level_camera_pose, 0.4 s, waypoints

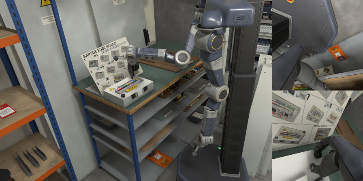R -98 679 1398, -1 100 1, -3 -1 100, 39, tips 16 23 124, 25 73 125, 7 80 127, -10 40 66, -21 39 59. L 231 1104 1115, -59 38 72, -50 -87 5, 96, tips 15 12 123, 21 -106 124, 4 -106 125, -13 -107 122, -28 -104 102. Base. Camera 1616, -5 50 87, 99 10 0
R475670600499600501497499600039t500500500i500500500m500500500r500500500l500500500 L558776529441538572450413505096t500500500i500500500m500500500r500500500l500500500 B500500500

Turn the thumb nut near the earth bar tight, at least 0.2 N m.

R476670603500600500488500599033i498495500m499492498
